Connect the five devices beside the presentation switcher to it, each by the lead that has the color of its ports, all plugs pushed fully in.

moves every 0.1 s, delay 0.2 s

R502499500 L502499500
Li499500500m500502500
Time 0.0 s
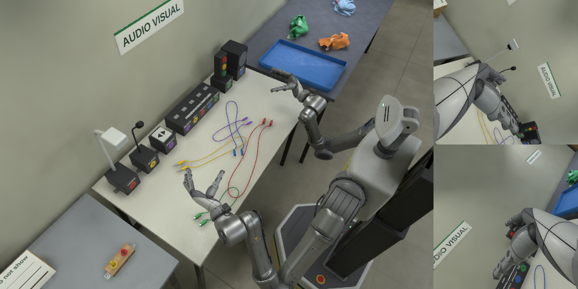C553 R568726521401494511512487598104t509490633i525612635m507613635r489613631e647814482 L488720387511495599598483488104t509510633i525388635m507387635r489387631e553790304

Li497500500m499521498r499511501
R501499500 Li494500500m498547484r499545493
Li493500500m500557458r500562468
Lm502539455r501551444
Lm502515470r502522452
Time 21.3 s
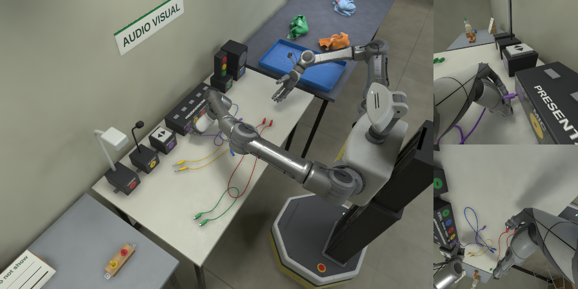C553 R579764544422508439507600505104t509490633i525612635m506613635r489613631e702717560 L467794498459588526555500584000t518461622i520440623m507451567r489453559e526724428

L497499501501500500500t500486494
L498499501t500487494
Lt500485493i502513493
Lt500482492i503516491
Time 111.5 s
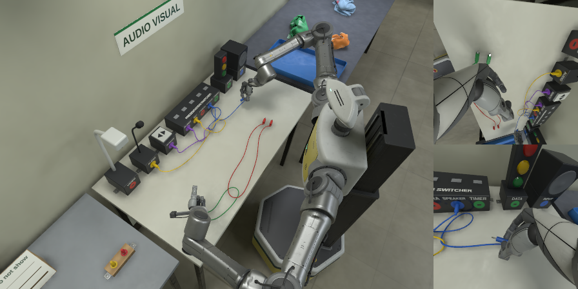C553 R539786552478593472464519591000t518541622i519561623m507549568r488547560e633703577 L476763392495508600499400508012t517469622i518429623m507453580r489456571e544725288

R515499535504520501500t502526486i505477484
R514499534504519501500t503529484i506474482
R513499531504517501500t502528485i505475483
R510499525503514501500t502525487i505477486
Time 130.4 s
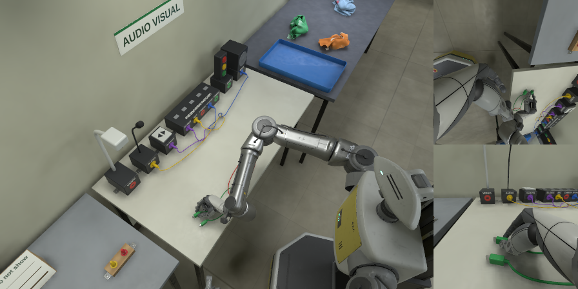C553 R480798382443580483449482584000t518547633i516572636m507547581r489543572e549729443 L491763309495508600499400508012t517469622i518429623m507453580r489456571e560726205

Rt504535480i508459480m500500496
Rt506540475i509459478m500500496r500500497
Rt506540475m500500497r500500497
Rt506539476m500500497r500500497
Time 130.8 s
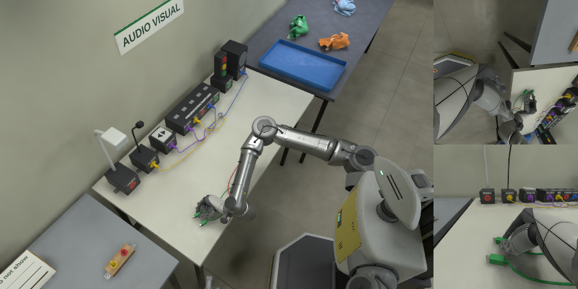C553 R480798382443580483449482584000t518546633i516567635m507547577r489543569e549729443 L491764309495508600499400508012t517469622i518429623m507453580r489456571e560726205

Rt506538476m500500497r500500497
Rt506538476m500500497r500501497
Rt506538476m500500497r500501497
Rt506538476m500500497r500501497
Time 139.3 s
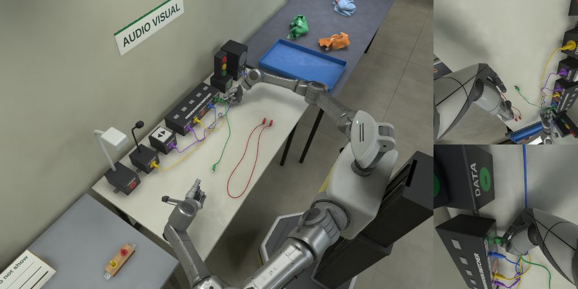C553 R508791556407517468513598515000t518548632i516569635m507548568r489547560e629755527 L480763400530508595502400508012t517469622i518429623m507453580r489456571e509726278

R498498502500500499500t506537476
R499499501t506537476
Rt506537476
Rt506537476
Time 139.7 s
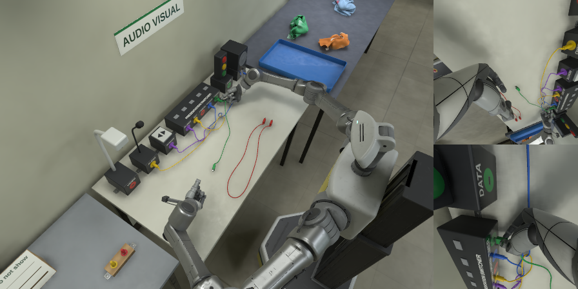C553 R507791556407519468514598515000t518548632i516569635m507548568r489547560e627754527 L480763400530508595502400508012t517469622i518429623m507453580r489456571e509726278

Rt506537476
Rt506537476
R498499501t506537476
R496499502t506537476
R495500502t506537476
R494500502t506537477
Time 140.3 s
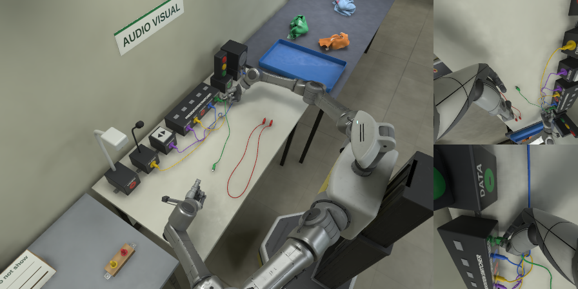C553 R507791557407519468515598515000t518548632i516569635m507548568r489547560e626754527 L480763400530508595502400508012t517469622i518429623m507453580r489456571e509726278

R492500502t506537477
R491500503t506537477
R491499503t504535478i509456476
R490500503t504535478
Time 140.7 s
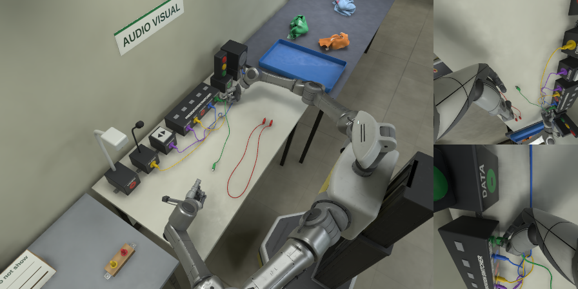C553 R506791557407519467515598515000t518549632i516569635m507548568r489547560e624754526 L480763400530508595502400508012t517469622i518429623m507453580r489456571e509726278

R491500502t504536478
Rt505536478
Rt505536478
Rt505536478
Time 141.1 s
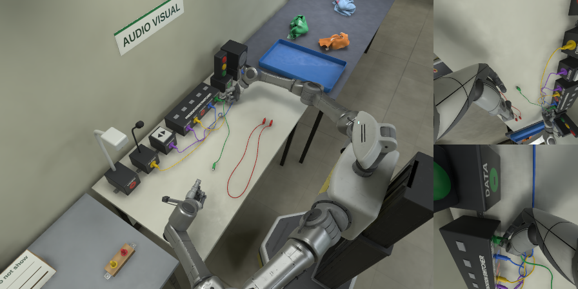C553 R505791558408519467515598515000t518548632i516569635m507548568r489547560e622754526 L480763399530508595502400507012t517469622i518429623m507453580r489456571e509726278

R494500502t505536478
R499500500t505536478
R503500499t505536478
Rt505536478
R502499499t505536478
Rt505536478i509457477
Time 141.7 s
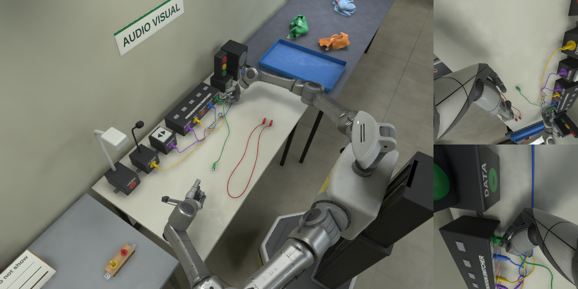C553 R505791558407519468515598515000t518548632i516569635m507548568r489547560e623754526 L480764400529508595502400508012t517469622i518429623m507453580r489456571e509726278

Rt505536478
Rt505536478
R501499499t505536478
R502499499t505536478
R503499499t505536478
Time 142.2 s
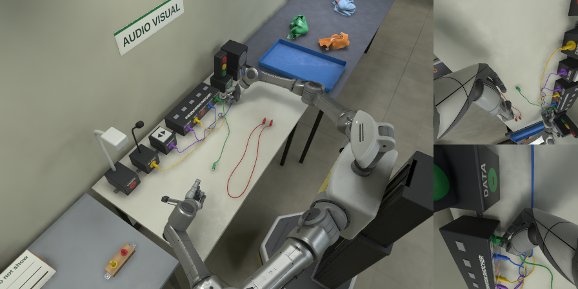C553 R505791557407519468514598515000t518548632i516569635m507548568r489547560e624754526 L480763400529508595502400508012t517469622i518429623m507453580r489456571e509726278

Rt505536478
Rt505536478
Rt505536478
Rt504534479i508458478
R502499500t502518492i504478493
R500499501t500499500i499500500
R499499502i499501500
hold
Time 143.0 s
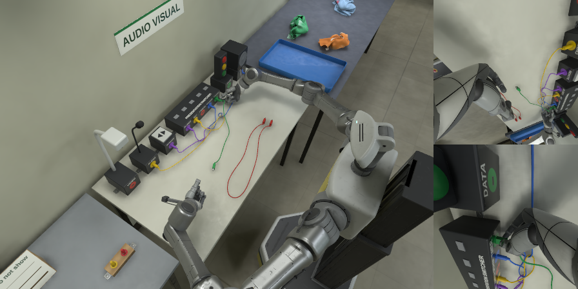C553 R505791557407519468514598515000t518548632i517569636m507548568r489547560e624754526 L480763400530508595502400508012t517469622i518429623m507453580r489456571e509725278

Rt500500499i500500499
R500499500t500499500i500501500
Rt499495500i500505500m500500501r500499501
Rt497484501i500508500m500499505r500498505
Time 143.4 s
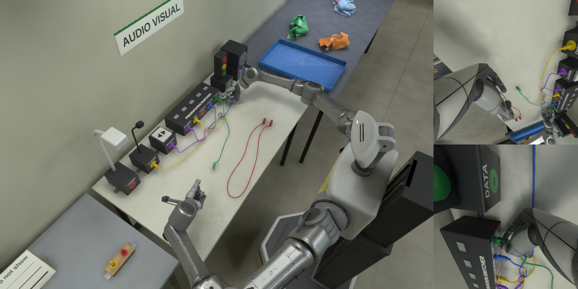C553 R505791558407519468514598515000t518545632i516572636m507548568r489547560e623754526 L480763400530508595502400508012t517469622i518429623m507453580r489456571e509726278

R506497503t497481501i501509499m500499506r500497507
R514494509i500505500m500500506r500498507
R525487506t499493501i500501500m500500506r500499505
R534480496i500498500m500499506r500500504
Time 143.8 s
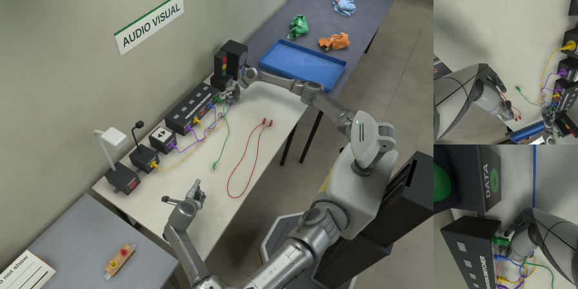C553 R505791558407519468514598515016t515531633i516579635m507547572r489545565e624753526 L480763400530508595502400508012t517469622i518429623m507453580r489456571e509726278

R536476481503497501500i500497500
R532476468508493502500i500497500r500500501
R519483460513488502500
R504493459516485502500
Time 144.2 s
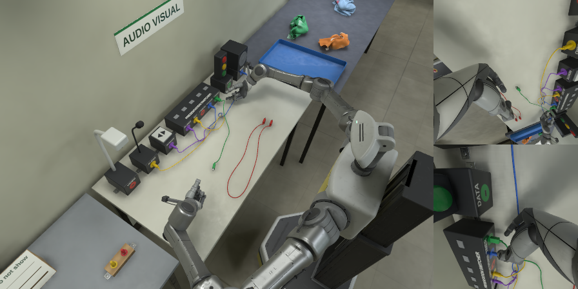C553 R517784557407519468514598517022t514524634i516580635m507547580r489544571e638750530 L480763400530508595502400508012t517469622i518429623m507453580r489456571e509726278

R492499460518483503500i500499500
R489500460519482503500
R490499461519482503500
R491500461518483504500
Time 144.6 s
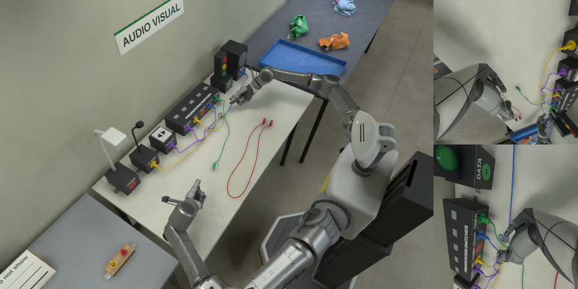C553 R520780541414525456506592539022t514524634i516578635m507546580r489544571e646746531 L480763400530508595502400508012t517469622i518429623m507453580r489456571e509726278

R491500462518483504500
R490500462518483505500
R490500462518483505500
R491500462518482505500
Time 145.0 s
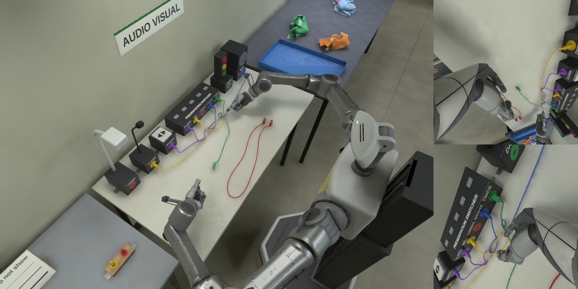C553 R516781525425534444490578562021t514524634i516577635m507546580r489544571e643746531 L480763400530508595502400508012t517469622i518429623m507453580r489456571e509726278

R491499463517482505500
R491500463517483506500
R491500463517483506500
R491499462517483507500
